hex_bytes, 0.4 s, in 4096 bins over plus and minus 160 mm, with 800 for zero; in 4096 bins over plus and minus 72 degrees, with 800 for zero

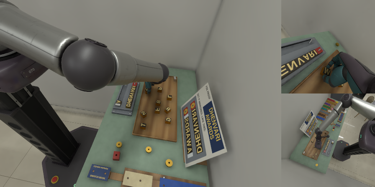R 47 579 569, 0 100 0, -18 0 98, 10, tips 15 29 124, 15 65 125, 6 44 71, -10 40 63, -21 39 57. Base. Camera 610, 1 73 68, 100 -1 0

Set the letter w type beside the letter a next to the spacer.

8747E16417FD8088D6FFF8008008008008008008018027D68017FD7E37F98077E4800800800
